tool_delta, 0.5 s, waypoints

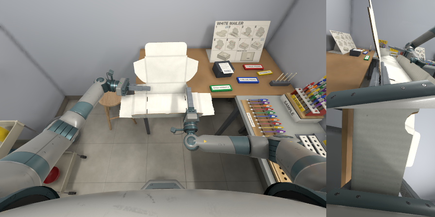R 131 584 481, -1 -13 99, 0 -99 -13, 97. L -84 583 533, 100 7 -1, 1 -32 -95, 2. Base. Head -1 56. Camera 1538, 0 83 56, 100 0 0

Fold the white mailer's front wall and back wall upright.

R500505510514499500491 L497516500501499537498 B500500500
